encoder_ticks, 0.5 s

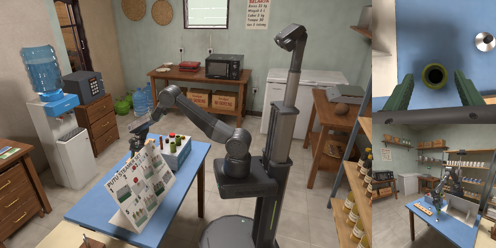R joints 26 67 57 33 60 73, 651 -230 78, 21 42 -88, 90 -45 0, 59. Torso joints 515. Base. Camera 368 1012 998, -3 -88 -47, -100 6 -4
2340,2813,2692,2421,2730,2879,59,515,0,0,2048

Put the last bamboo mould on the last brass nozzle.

2333,2852,2682,2433,2701,2865,59,515,0,0,2048
